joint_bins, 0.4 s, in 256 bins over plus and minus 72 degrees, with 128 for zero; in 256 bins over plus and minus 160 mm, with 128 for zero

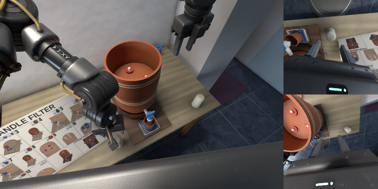R joints 128 28 -115 112 -70 25 -28, 496 -206 395, 6 2 -100, 34 -94 0, 45. L joints 98 0 -121 135 -61 -15 41, 305 86 157, 0 0 -100, -5 100 0, 64. Torso joints 735. Base. Head -7 57. Camera 120 -10 717, 54 -7 -84, -13 -99 0

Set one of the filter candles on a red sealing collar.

119 147 117 140 131 111 119 105 123 127 124 123 129 124 126 148 128 128 128 128 128 128
